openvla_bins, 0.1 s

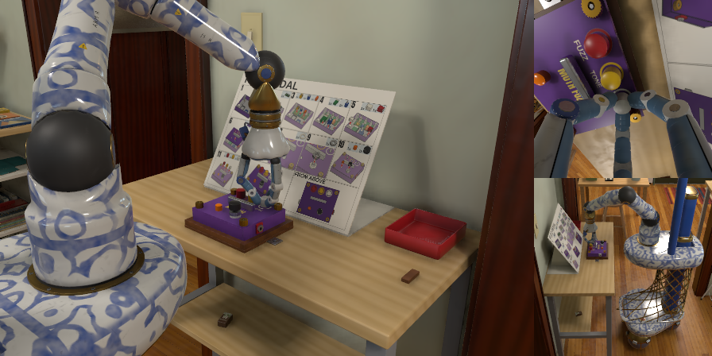R -2 40 986, 1 94 33, 100 0 -2, 13, tips 0 -16 146, 13 7 146, -12 6 145. Base. Camera 432, 0 -94 -34

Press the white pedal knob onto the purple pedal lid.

128 128 128 128 128 128 0 128 128 128 128 128 128 128 128 128 128 128 128
